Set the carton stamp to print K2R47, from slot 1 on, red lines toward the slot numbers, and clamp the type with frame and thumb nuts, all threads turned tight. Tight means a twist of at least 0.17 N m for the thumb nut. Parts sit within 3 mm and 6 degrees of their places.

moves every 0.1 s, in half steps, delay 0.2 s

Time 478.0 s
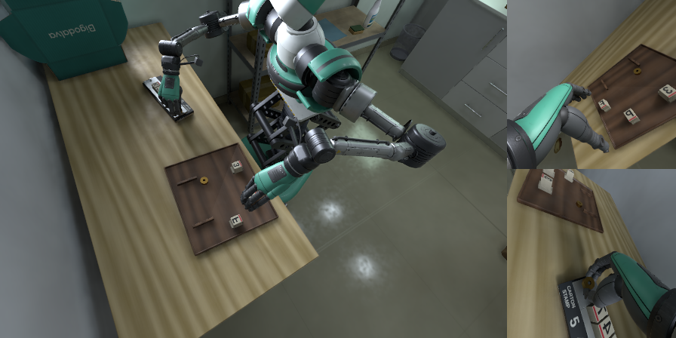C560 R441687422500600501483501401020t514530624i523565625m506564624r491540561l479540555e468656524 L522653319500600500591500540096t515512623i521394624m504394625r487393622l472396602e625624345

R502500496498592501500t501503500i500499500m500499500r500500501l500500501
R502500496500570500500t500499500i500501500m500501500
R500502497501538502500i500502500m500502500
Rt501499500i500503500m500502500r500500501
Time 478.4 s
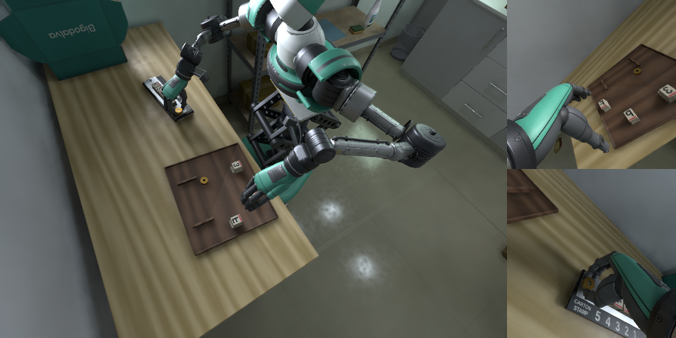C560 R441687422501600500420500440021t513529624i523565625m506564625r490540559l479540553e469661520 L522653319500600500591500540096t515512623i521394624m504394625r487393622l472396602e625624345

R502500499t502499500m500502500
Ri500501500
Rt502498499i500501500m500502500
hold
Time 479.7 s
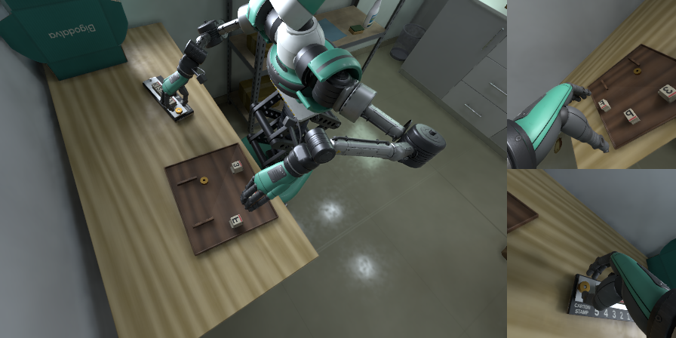C560 R442678420500600500411500454033t515523624i523571625m507571625r491540564l478539558e467660512 L522653319500600500591500540096t515512623i521394624m504394625r487393622l472396602e625624345

R552486391500446500500e491484423
R552494388497440500500e498488426
R552498388497438500500
R552500388497438500500
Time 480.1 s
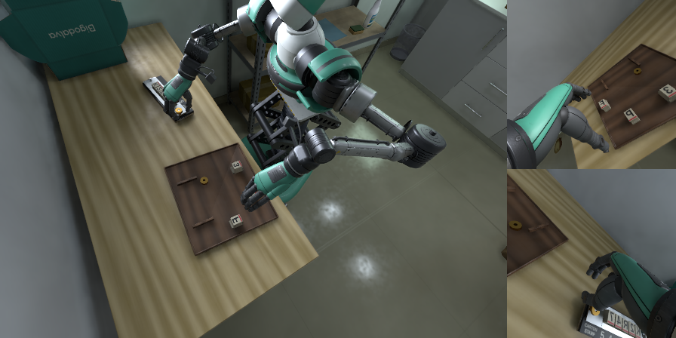C560 R451670400500600501428501430033t515523624i523571625m507571625r490540566l478539559e463656495 L522653319500600500591500540096t515512623i521394624m504394625r487393622l472396602e625624345

R553500387497438500500
R553502387497438500500
R551502386497438500500
R550508389497444500500e528456409
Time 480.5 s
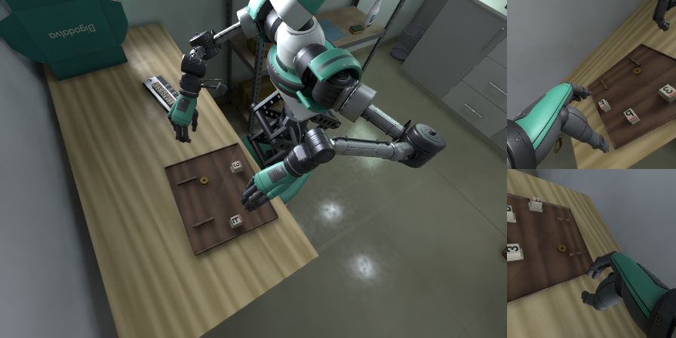C560 R463670376500600501467501405033t515523624i523571625m507571625r490540566l478539559e464653477 L522653319500600500591500540096t515512623i521394624m504394625r487393622l472396602e625624345

R546520400497460500500e523444423
R537530420496478501500e521450443
R520536454496490501500e512472470
R506536482497498500500e502490493
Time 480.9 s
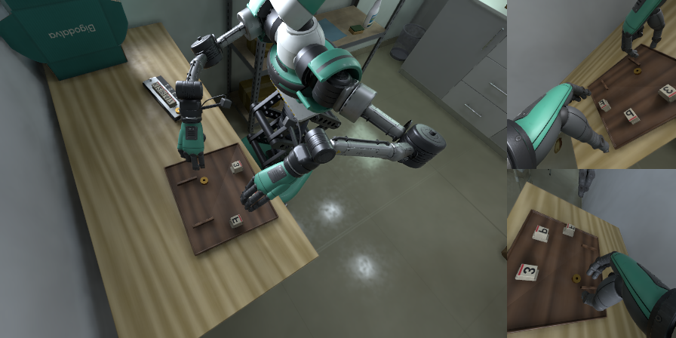C560 R473672352501600502507502400033t515523624i523571625m507571625r490540566l478539559e470644457 L522654319500600500591500540096t515512623i521394624m504394625r487393622l472396602e625624345

R498530497e497498502
R497518500e495496504
R498510501e495494504
R500506500e495492504
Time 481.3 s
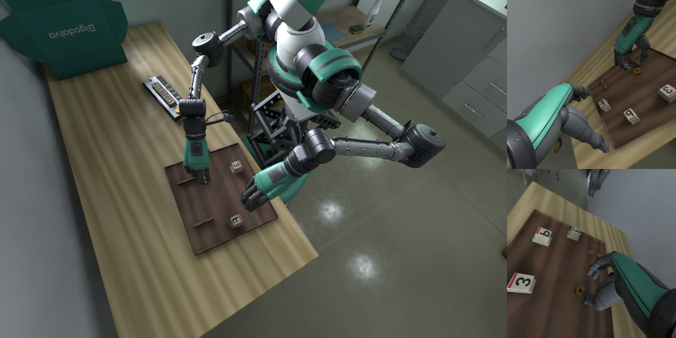C560 R476679346500600500511500401033t515523624i523571625m507571625r490540566l478539559e472640453 L522654319500600500591500540096t515512623i521394624m504394625r487393622l472396602e625624345

Re496490501
hold
Re497488502
hold
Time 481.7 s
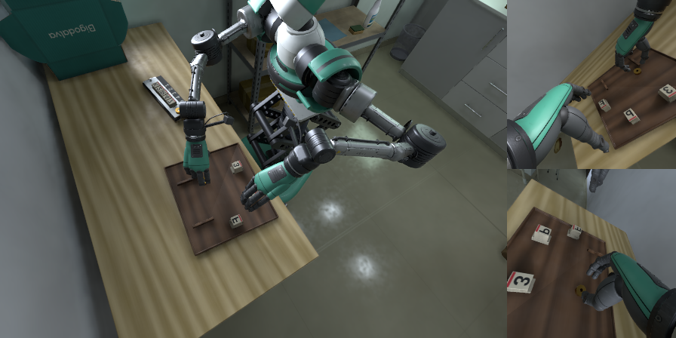C560 R476681346500600500511500401033t515523624i523571625m507571625r490540566l478539559e471638453 L522654319500600500591500540096t515512623i521394624m504394625r487393622l472396602e625624345

hold
hold
hold
R494510502e497496502
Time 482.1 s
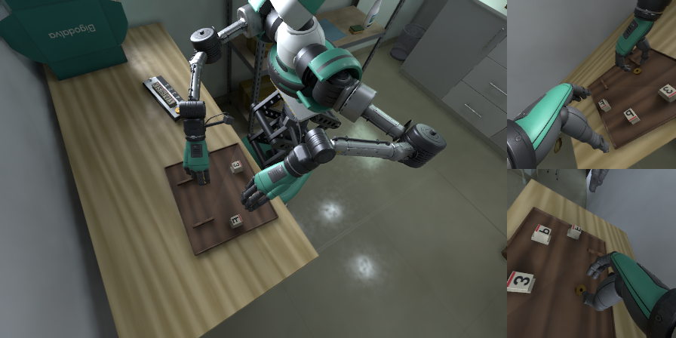C560 R476681346500600500511500401033t515523624i523571625m507571625r490540566l478539559e470636454 L522653319500600500591500540096t515512623i521394624m504394625r487393622l472396602e625624345

R491520502500502500500e495496504
R491532502e497500502
R494542502e501508502
R498540501
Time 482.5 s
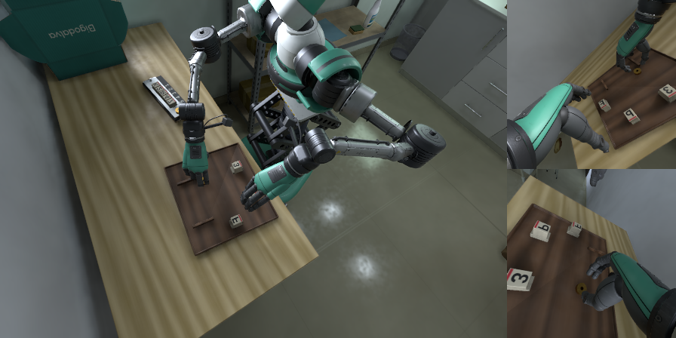C560 R475684346500600500510500401033t515523624i523571625m507571625r490540566l478539559e470636454 L522654319500600500591500540096t515512623i521394624m504394625r487393622l472396602e625624345

R501532502t500501500i500498500m500498500
R500522500t500507500i500493500m500492500
R500514500t500502500i500497500m500498500
R500506500t500505500m500499500r500500499
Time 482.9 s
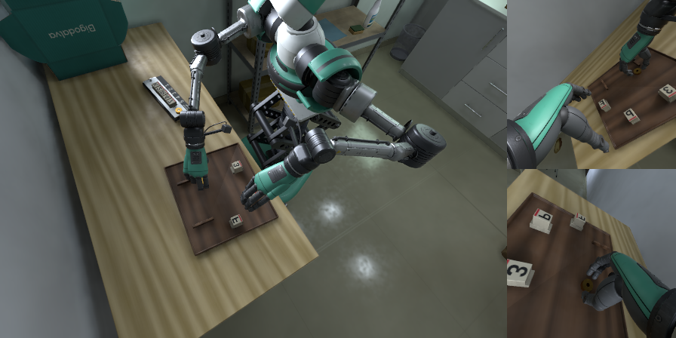C560 R474692346500600500510500401032t515523624i523570625m507570625r490540566l478539559e471638454 L522653319500600500591500540096t515512623i521394624m504394625r487393622l472396602e625624345

R500502500t501510498i500497499m500497499r500500497l501501498
Rt501517496i499492498m499492497
Rt501514496r500500497l501501497
Rt501513496i499492498m500492497r499500497
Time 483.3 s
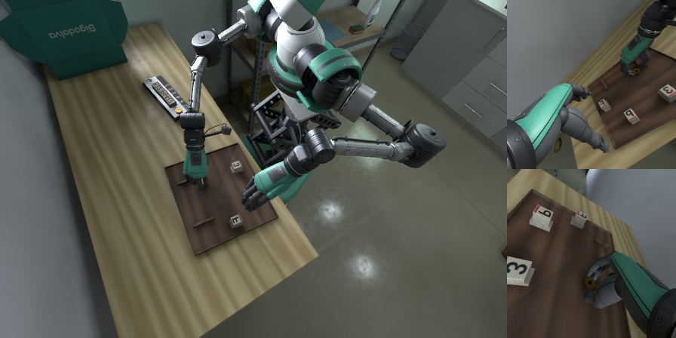C560 R474693346500600500510500401022t515530623i524567625m507567625r491540564l479540558e471639454 L522653319500600500591500540096t515512623i521394624m504394625r487393622l472396602e625624345

Rt501513496l500500498
Rr500500497l500500498
Rl500500498
R501488502m499493498r500501497l500501498
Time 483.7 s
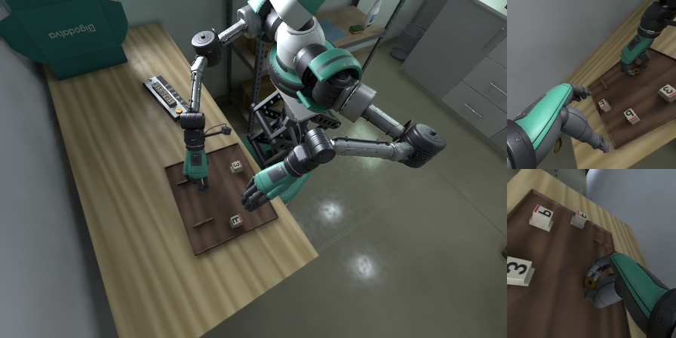C560 R474693346500600500510500401020t515531623i524565625m507566624r490540561l479540555e471639454 L522653319500600500591500540096t515512623i521394624m504394625r487393622l472396602e625624345

R501468502
R498440504r500501498l500501498
R494412512e481448512
R480408536e466436534
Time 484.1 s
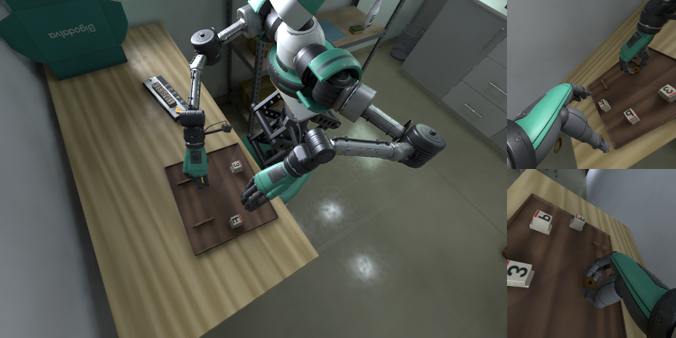C560 R474689346500600500510500401020t515531623i524565625m506566625r490541558l478541553e470638454 L522654319500600500591500540096t515512623i521394624m504394625r487393622l472396602e625624345

R460424569r499501499l500500499e454454564
R443452596500498500500e451482590
R434474608500496500500e457506600
R435492612502494499500
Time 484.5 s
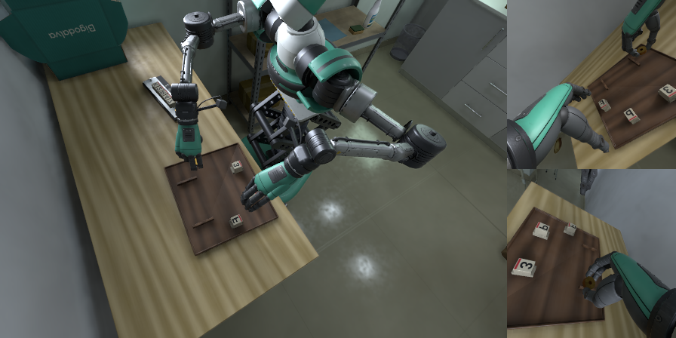C560 R468671357500600500510500401020t515531623i524565625m506566625r490542556l478542551e464628462 L523654319500600500591500540096t515512623i521394624m504394625r487393622l472396602e625624345

R434500613502492499500
R434500613502490499500
R434500613502490499500e493508597
R434502613502490499500e499504592
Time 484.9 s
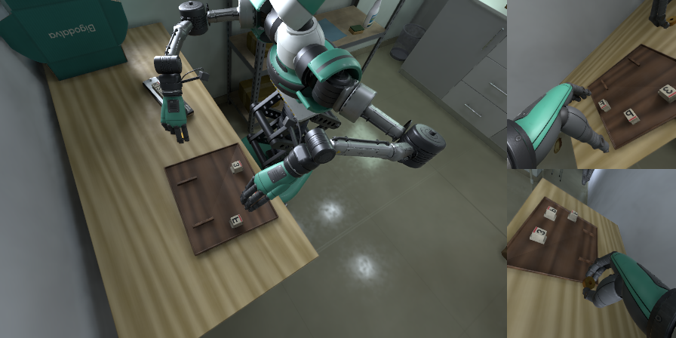C560 R454669381500600499515499401020t515531623i524565625m506565625r490542556l478542551e456630485 L522654319500600500591500540096t515512623i521394624m504394625r487393622l472396602e625624345

R432502612500490500500e505506588
R432502612502490499500e510508581
R434502613502490499500e514504573
R434502613500490500500e515504564
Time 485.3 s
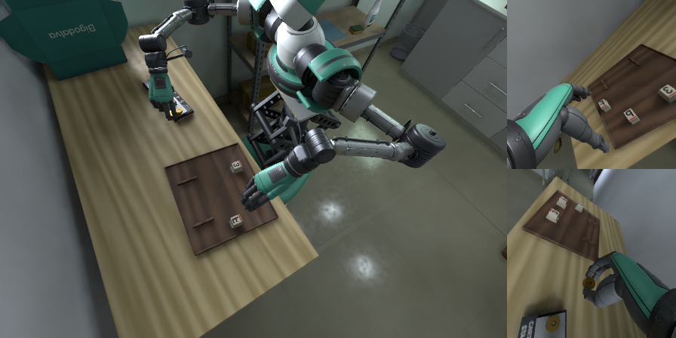C560 R440669405500600499522499402020t515531623i524565625m506565625r490542556l478542551e456631505 L522653319500600500591500540096t515512623i521394624m504394625r487393622l472396602e625624345

R434500613501490502500e516500559
R432500612503492500500e516498549
R434500610502492499500e515496542
R434502610500492500500e514496534
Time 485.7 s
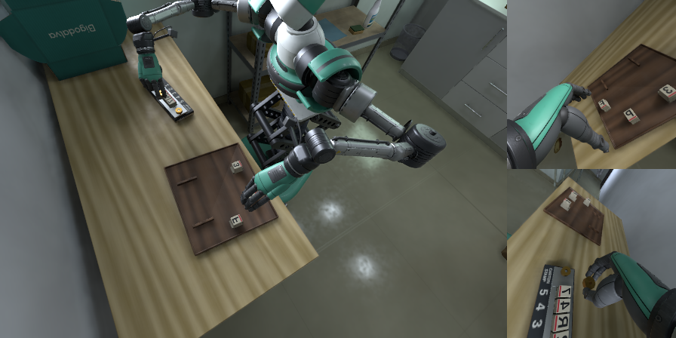C560 R426670429500600500529500404020t515531623i524565625m506565625r490542556l478542551e459632520 L522654319500600500591500540096t515512623i521394624m504394625r487393622l472396602e625624345

R434504610e512496529
R438510605501496502500e509496521
R445524594
R459534568
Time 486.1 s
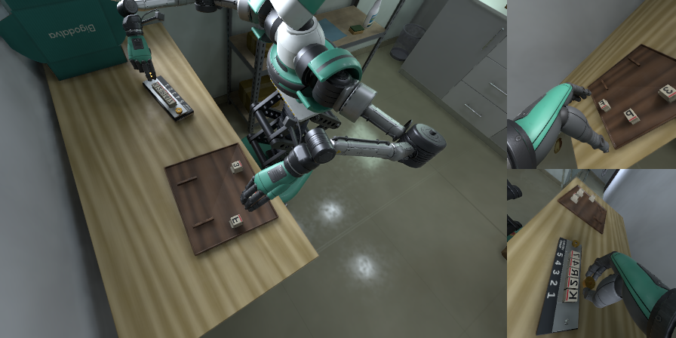C560 R412670453500600499533499406020t515531623i524565625m506565625r490542556l478542551e462631529 L522653319500600500591500540096t515512623i521394624m504394625r487393622l472396602e625624345

R480540533
R495538509
R498526501
R500514500t500513496r500501499
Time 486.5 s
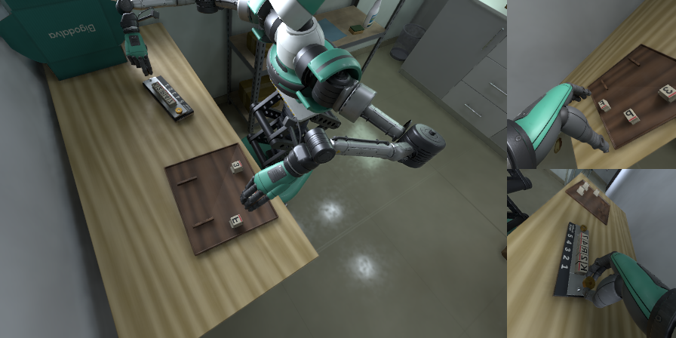C560 R405678466500600500534500406020t515531623i524565625m506565625r490542556l478542551e463633530 L522653319500600500591500540096t515512623i521394624m504394625r487393622l472396602e625624345

R502506499
R502502499
hold
R500500500
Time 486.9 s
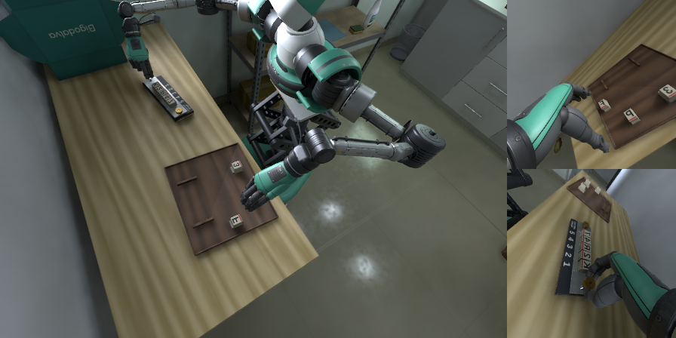C560 R405681466500600500535500406020t515531623i524565625m506566625r490543556l478542551e464634530 L522653319500600500591500540096t515512623i521394624m504394625r487393622l472396602e625624345

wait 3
R500502500
R498506501
R500510503
R500510503
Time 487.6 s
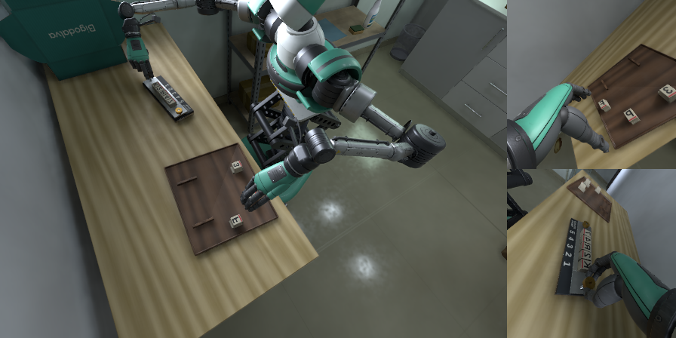C560 R405682466500600500534500406020t515531623i524565625m506566625r490543556l478542551e464635530 L522653319500600500591500540096t515512623i521394624m504394625r487393622l472396602e625624345

R498510504
R498510501
R500510500
R500508500
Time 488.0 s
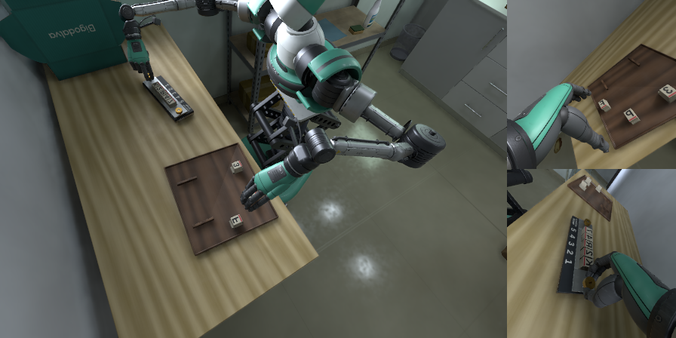C560 R404684466500600500534500406020t515531623i524565625m506566625r490543556l478542551e464635530 L522653319500600500591500540096t515512623i521394624m504394625r487393622l472396602e625624345

R500508500
R500508500
hold
R500502503
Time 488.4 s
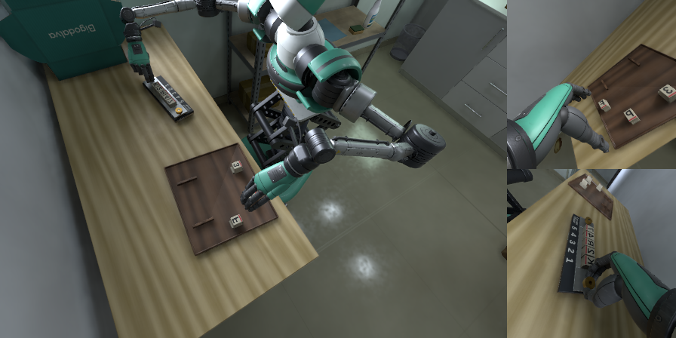C560 R404686466500600500535500406020t515531623i524565625m506566625r490543556l478542551e464636530 L522653319500600500591500540096t515512623i521394624m504394625r487393622l472396602e625624345

hold
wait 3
R502500499500530500500
R502498496500560497500e529490553
R502498496499584498500
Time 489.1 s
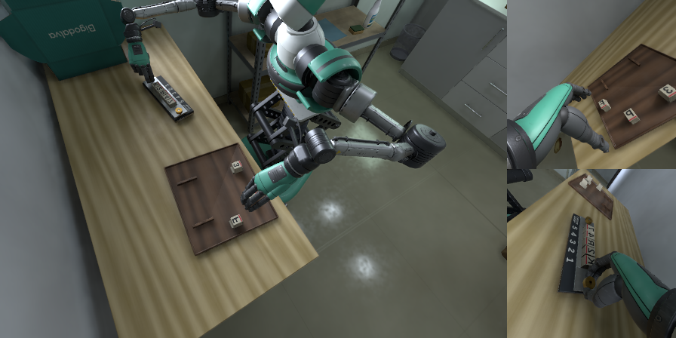C560 R404687466500600500532500405020t514531623i524565625m506566625r490543556l478542551e464636530 L522654319500600500591500540096t515512623i521394624m504394625r487393622l472396602e625624345

R500500497500598500500
R502500499500596500500
R502500499499588498500
R500500497499584498500
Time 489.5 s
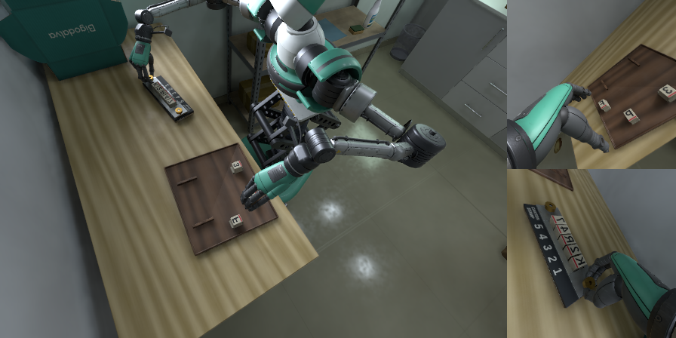C560 R404687466500600501468501405020t514530623i524565625m506565625r490543556l478542551e471634542 L523653319500600500591500540096t515512623i521394624m504394625r487393622l472396602e625624345

R500500497499584498500
R500502500500588500500
R500502500502596499500t503514496m501493498
R499502498502602499500
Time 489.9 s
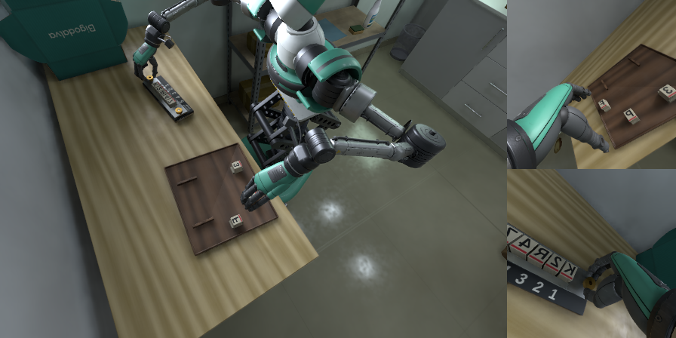C560 R405686466501600500418500442020t514530623i524565625m506565625r490543556l478542551e476632548 L522653319500600500591500540096t515512623i521394624m504394625r487393622l472396602e625624345

R499502498502606499500
R498504501502606499500t502511497i499495499m500495498
R498504501502592499500t501504499i499498499m500498499
R500502500503568498500t499500500i500501500m500501500
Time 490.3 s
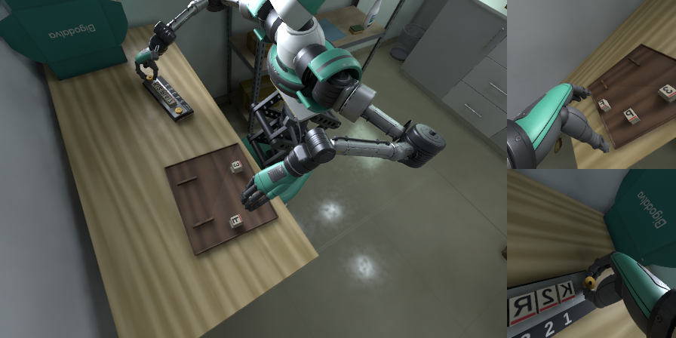C560 R404686465500600499401500514020t514530623i524565625m507565625r490543556l478542551e470635540 L522653319500600500591500540096t515512623i521394624m504394625r487393622l472396602e625624345

R500502500503512498500t500499500i500502500m500502500
R501500502502452499500t500499500i500502500m500502500
R501498502499412498500e538476567
R501496502500392500500
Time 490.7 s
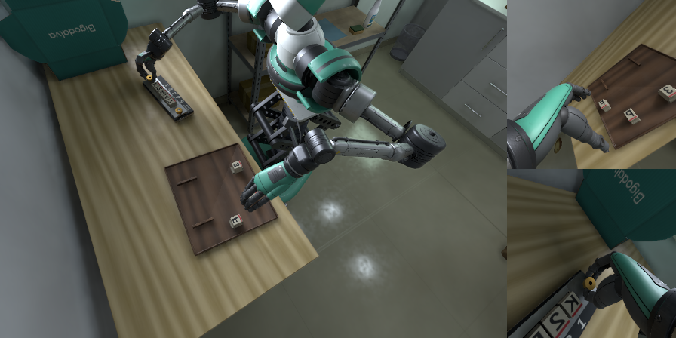C560 R404686465500600500409500541024t514528624i524566625m507567625r490543556l478542551e465638531 L522654319500600500591500540096t515512623i521394624m504394625r487393622l472396602e625624345

R501494502498390501500
R501496502498396501500i500499500
R498496501498404501500
R498496501498410501500
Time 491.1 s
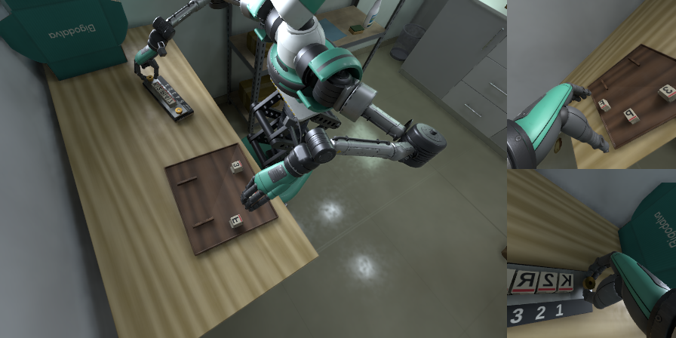C560 R405686466501600501406501466025t514527624i524567625m507568625r490543556l478542551e473634544 L523653319500600500591500540096t515512623i521394624m504394625r487393622l472396602e625623345

R498498501497412500500
R497498500497410500500
R498498501498410501500e471508467
R498498501498406501500
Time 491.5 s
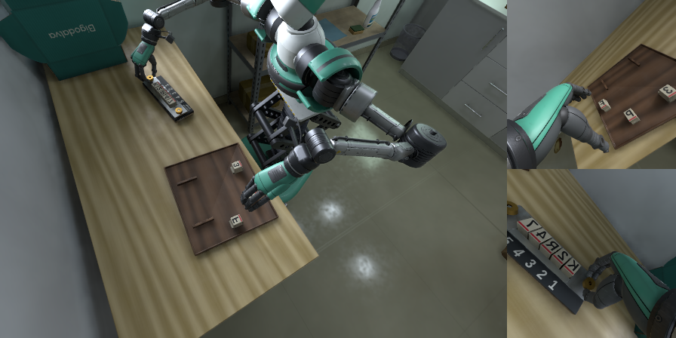C560 R405686466501600501448501414025t514527624i524566625m507568625r490543556l478542551e475633547 L522653319500600500591500540096t515512623i521394624m504394625r487393622l472396602e625624345

R497498500498394501500
R499500498498384501500
R500502497500382503500
R502502499501388502500t501498501i500502501m499496501r500497511l501497509
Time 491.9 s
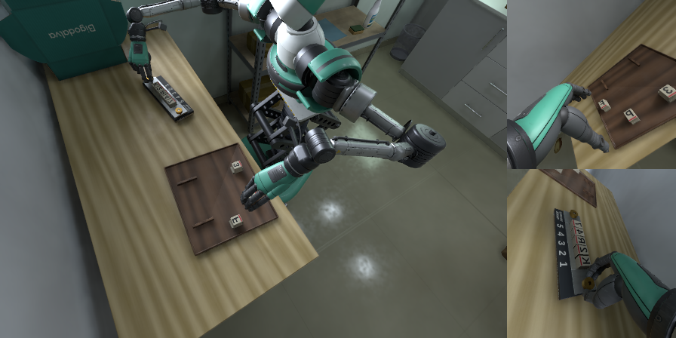C560 R404686466500600500520500402025t514527624i524567625m507568625r490543556l478542551e467636536 L522653319500600500591500540096t515512623i521394624m504394625r487393622l472396602e625624345

R500502500503402500500t501503500i500500501m499499500r500497510
R502502499503440500500t501510498i499497500m499496499r500499506l501499505
R500500500503506500500t502518495i499491498m500493497r500501498l501501498e501494504
R501500502503562500500t501518495r500500497e515504574
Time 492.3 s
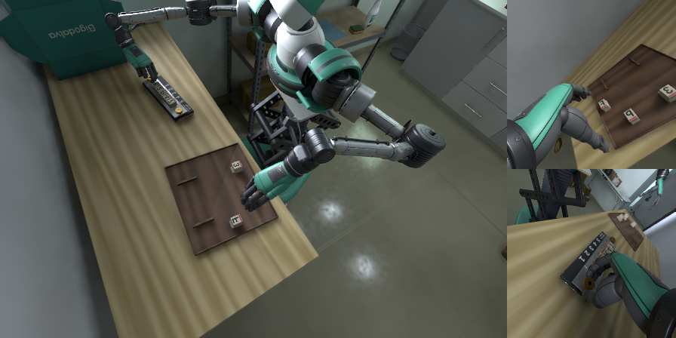C560 R404687465500600499582499443025t515527624i524567626m506566625r490540565l479538559e457636511 L522653319500600500591500540096t515512623i521394624m504394625r487393622l472396602e625624345

R502500503502596499500i499492498r500500497
R502498503500614497500m500495498r500500497l500500498
R503498500502620499500t503516495m500494498l500500498
R503500500500616500500r500501497l500501498e556482601
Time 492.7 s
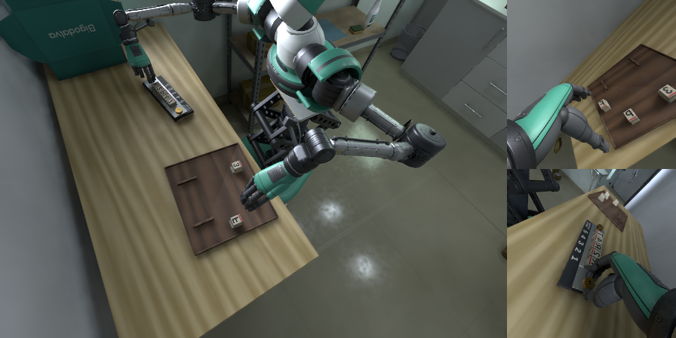C560 R404687466500600500546500411020t514529624i523565625m506564624r490540561l479540556e460637522 L522653319500600500591500540096t515512623i521394624m504394625r487393622l472396602e625624345

R503498500497604500500
R504500499497596500500t504516496r500501497l500501498
R503500498500592500500
R503500498500590500500
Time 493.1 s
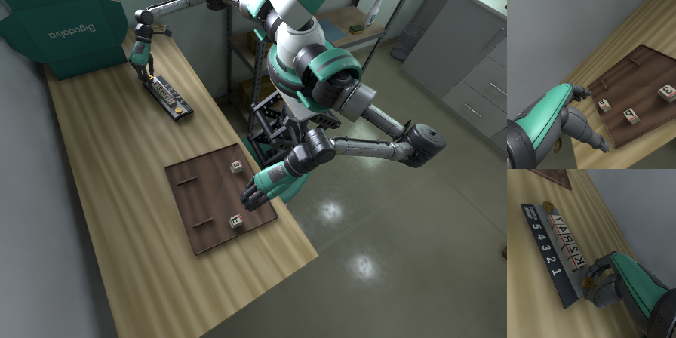C560 R404687466501600501467501406020t514530624i523565625m506564624r490541558l479541553e472634542 L522653319500600500591500540096t515512623i521394624m504394625r487393622l472396602e625624345

R503500498500588500500r500501499l500501499
R503502498500594500500e495520491
R502502496500600500500
R502502496500608500500
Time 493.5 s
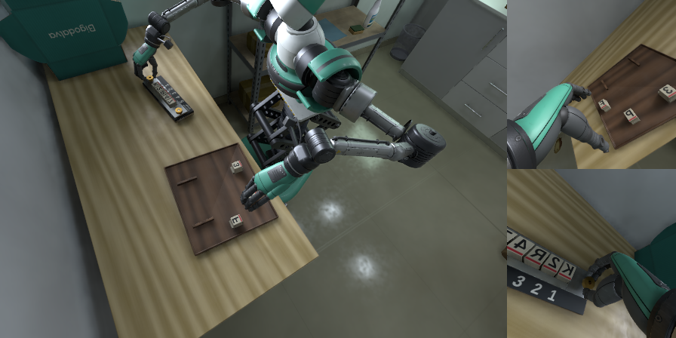C560 R404687466501600501416501447020t515530624i523565625m506564624r490542556l478541551e475632547 L522653319500600500591500540096t515512623i521394624m504394625r487393622l472396602e625624345

R500502497503614500500t503513496i499493498m499495498
R499502496503606500500t501506498i500497499m500498499
R499502496501590502500t499500500i500501500m500501500
R499502498501558502500t500499500
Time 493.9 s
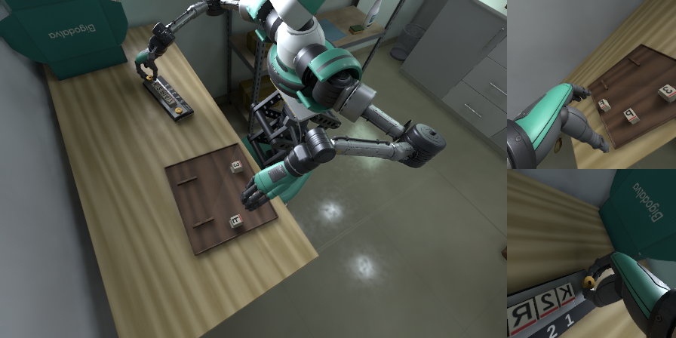C560 R404687466501600500403501524020t515530624i523566625m506564624r490542556l478542551e469639538 L523653319500600500591500540096t515512623i521394624m504394625r487393622l472396602e625624345

R499502498501526502500t501499500i500502500m500502500
R500500500t501498500i500503500m500502500
Rt501498500m500503500
Ri500501500
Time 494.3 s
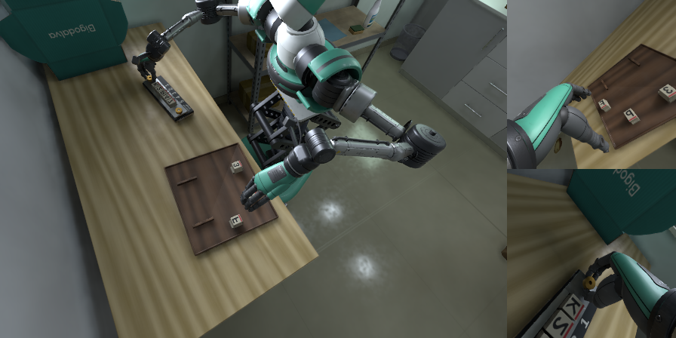C560 R404687465501600500417500556024t514527624i523567625m506566624r490542556l478542551e464643528 L522653319500600500591500540096t515512623i521394624m504394625r487393622l472396602e625624345

Rt500498500m500501500r500499502l500499502
R499498498500490500500m500500501r500499504l501498503
R499494498500462500500m500500501r500499503l501498506
R498490501500430500500r500499506l500499504
